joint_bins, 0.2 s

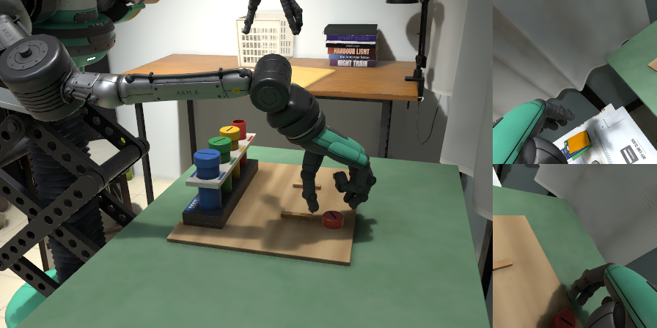R joints 70 37 -47 53 74 -60 -29, 691 -299 46, -1 0 -100, 85 53 -1, 46, tips 15 16 124, 23 77 125, 6 77 125, -10 41 66, -21 39 60. L joints 97 56 -70 123 64 -90 63, 495 154 241, 0 0 -100, -100 0 0, 96, tips 15 12 123, 21 -106 124, 4 -106 125, -13 -107 122, -28 -104 102. Torso joints 209. Camera 736 -928 378, -25 88 -40, 96 26 -3

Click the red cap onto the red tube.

128 127 128 126 128 128 127 122 128 128 128 128 128 128 128 128 128 128 128 128 128 128 128 128 128 128 128 128 128 128 255 128 128 128 128 128 128 128 128 128 128 128 128 128 128 128 128
